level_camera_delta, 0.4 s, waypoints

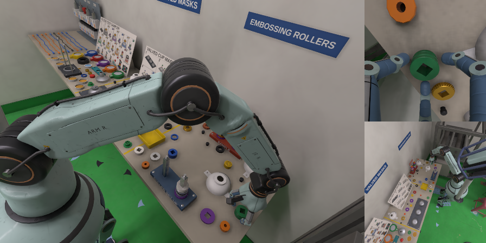R 300 651 292, 1 100 0, 24 0 97, 56, tips 0 -36 147, 32 18 147, -31 18 147. Base. Camera 678, 7 65 76, 99 -11 0

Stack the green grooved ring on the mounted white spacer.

R500500500500500500488t500505500i494497500m505497500
